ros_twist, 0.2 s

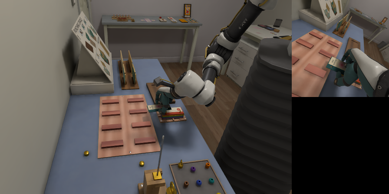R 190 -448 825, 17 -20 -96, -76 -65 0, 26, tips 16 19 106, 16 76 108, 6 44 71, -10 40 63, -22 40 57. Base. Camera 764 -205 1310, -73 -39 -57, -50 86 5

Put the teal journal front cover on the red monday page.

twist: {linear: {x: -0.145, y: 0.116, z: -0.005}, angular: {x: -0.03, y: -0.01, z: 0.02}}
gripper: {position: 0.023}
thumb: {thumb_x: 0.000, thumb_y: 0.000, thumb_z: 0.000}
index: {index_x: 0.000, index_y: 0.000, index_z: 0.000}
middle: {middle_x: 0.000, middle_y: 0.000, middle_z: 0.000}
ring: {ring_x: 0.000, ring_y: 0.000, ring_z: 0.000}
little: {little_x: 0.000, little_y: 0.000, little_z: 0.000}
cmd_vel: {linear: {x: 0.000, y: 0.000}, angular: {z: 0.00}}
